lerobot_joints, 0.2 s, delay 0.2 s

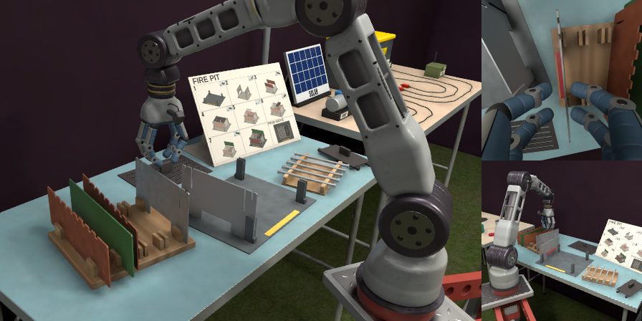R joints 49 25 91 0 64 -62, 691 -428 197, 0 1 -100, 98 22 0, 21, tips 18 -19 146, 18 19 146, -18 19 147, -18 -19 147. Torso joints 293. Base. Camera 972 585 681, -39 -82 -42, -91 41 6
{"j1.pos": 48.7, "j2.pos": 25.4, "j3.pos": 91.1, "j4.pos": 0.3, "j5.pos": 64.0, "j6.pos": -61.6, "grip.pos": 17, "thumb_x.pos": 18.4, "thumb_y.pos": -18.7, "thumb_z.pos": 146.1, "index_x.pos": 18.4, "index_y.pos": 18.6, "index_z.pos": 146.3, "middle_x.pos": -18.4, "middle_y.pos": 18.7, "middle_z.pos": 146.6, "ring_x.pos": -18.4, "ring_y.pos": -18.9, "ring_z.pos": 146.8, "t1.pos": 293.1, "forward.pos": 0.0, "left.pos": 0.0, "turn_left.pos": 0.0}

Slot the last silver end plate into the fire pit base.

{"j1.pos": 48.4, "j2.pos": 25.9, "j3.pos": 91.5, "j4.pos": 0.0, "j5.pos": 62.8, "j6.pos": -65.1, "grip.pos": 17, "thumb_x.pos": 18.4, "thumb_y.pos": -18.8, "thumb_z.pos": 146.1, "index_x.pos": 18.4, "index_y.pos": 18.5, "index_z.pos": 146.4, "middle_x.pos": -18.4, "middle_y.pos": 19.0, "middle_z.pos": 146.7, "ring_x.pos": -18.4, "ring_y.pos": -18.9, "ring_z.pos": 146.9, "t1.pos": 293.2, "forward.pos": 0.1, "left.pos": -0.1, "turn_left.pos": 0.0}
